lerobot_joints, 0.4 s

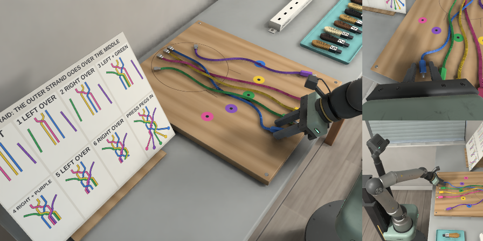R joints -57 -21 -12 135 -40 28 50, 367 224 16, 64 28 -72, 40 -92 -1, 34. Torso joints 244. Camera 184 870 751, 41 -52 -75, -79 -61 0
{"j1.pos": -56.9, "j2.pos": -21.1, "j3.pos": -12.2, "j4.pos": 135.4, "j5.pos": -40.4, "j6.pos": 28.3, "j7.pos": 50.0, "grip.pos": 31, "t1.pos": 244.5}

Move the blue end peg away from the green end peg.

{"j1.pos": -56.8, "j2.pos": -21.1, "j3.pos": -12.2, "j4.pos": 135.4, "j5.pos": -40.4, "j6.pos": 28.3, "j7.pos": 50.0, "grip.pos": 0, "t1.pos": 244.4}
